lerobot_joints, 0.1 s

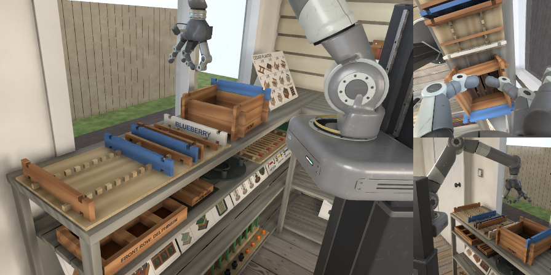R joints 24 32 -45 88 0 80 -38, 389 -485 255, 0 -3 -100, 55 -83 3, 11, tips 0 -18 158, 30 124 157, 0 16 160, -30 124 157. Torso joints 791. Base. Camera 434 618 448, -9 -92 -39, -100 7 6
{"j1.pos": 23.7, "j2.pos": 32.3, "j3.pos": -44.6, "j4.pos": 88.4, "j5.pos": 0.4, "j6.pos": 79.6, "j7.pos": -38.2, "grip.pos": 8, "thumb_x.pos": 0.0, "thumb_y.pos": -18.4, "thumb_z.pos": 157.6, "index_x.pos": 30.3, "index_y.pos": 124.4, "index_z.pos": 156.8, "middle_x.pos": 0.0, "middle_y.pos": 16.3, "middle_z.pos": 160.5, "ring_x.pos": -30.3, "ring_y.pos": 124.5, "ring_z.pos": 156.8, "t1.pos": 790.5, "forward.pos": 0.0, "left.pos": 0.0, "turn_left.pos": 0.0}

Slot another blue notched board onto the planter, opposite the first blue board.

{"j1.pos": 17.4, "j2.pos": 34.0, "j3.pos": -48.8, "j4.pos": 90.5, "j5.pos": 4.3, "j6.pos": 78.2, "j7.pos": -22.9, "grip.pos": 8, "thumb_x.pos": 0.0, "thumb_y.pos": -18.3, "thumb_z.pos": 157.6, "index_x.pos": 30.3, "index_y.pos": 123.9, "index_z.pos": 156.7, "middle_x.pos": 0.0, "middle_y.pos": 16.4, "middle_z.pos": 160.4, "ring_x.pos": -30.3, "ring_y.pos": 124.0, "ring_z.pos": 156.7, "t1.pos": 790.2, "forward.pos": 0.0, "left.pos": 0.0, "turn_left.pos": 0.0}
